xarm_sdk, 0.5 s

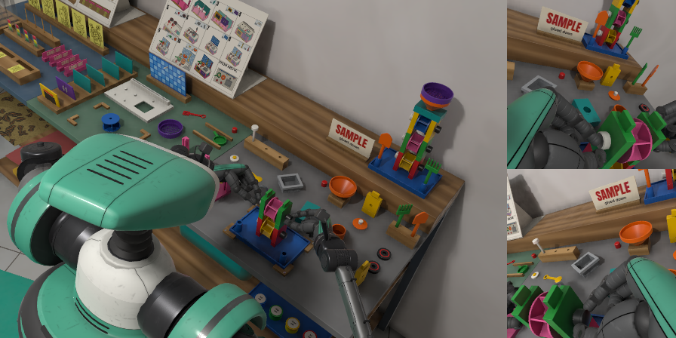R 534 -63 125, -3 86 -50, 100 3 -1, 7, tips 16 30 125, 16 60 126, 6 44 68, -10 41 60, -21 40 55. L 522 53 128, 0 -87 -50, -100 0 0, 0, tips 15 -37 125, 16 -57 126, 6 -43 74, -10 -40 66, -22 -39 60. Base. Camera -260 -454 1079, 61 41 -67, 63 -77 10
right.set_servo_cartesian([534.0, -62.7, 125.5, -178.7, -59.7, 90.4])
right.set_gripper_position(64)
right.move_thumb(16.4, 29.9, 124.9)
right.move_index(15.8, 60.5, 125.8)
right.move_middle(6.4, 43.8, 68.4)
right.move_ring(-9.8, 41.3, 60.5)
right.move_little(-21.0, 40.2, 54.6)
left.set_servo_cartesian([521.7, 52.7, 128.2, -179.7, -60.3, -90.4])
left.set_gripper_position(0)
left.move_thumb(15.1, -37.2, 124.5)
left.move_index(15.9, -56.8, 125.8)
left.move_middle(6.3, -43.3, 74.4)
left.move_ring(-10.0, -40.2, 66.0)
left.move_little(-21.7, -38.9, 59.8)
base.move(0.0, 0.0, 0.0)

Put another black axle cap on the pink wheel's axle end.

right.set_servo_cartesian([534.1, -58.5, 125.1, -178.7, -59.7, 90.4])
right.set_gripper_position(0)
right.move_thumb(15.4, 35.9, 122.9)
right.move_index(15.8, 55.1, 124.9)
right.move_middle(6.3, 43.7, 68.6)
right.move_ring(-9.9, 41.3, 61.1)
right.move_little(-20.6, 40.2, 54.5)
left.set_servo_cartesian([521.5, 52.5, 127.6, -179.7, -60.3, -90.4])
left.move_thumb(15.3, -37.7, 124.0)
left.move_index(15.6, -56.6, 125.8)
left.move_middle(6.3, -43.4, 74.5)
left.move_ring(-10.0, -40.3, 66.4)
left.move_little(-21.0, -38.8, 59.6)
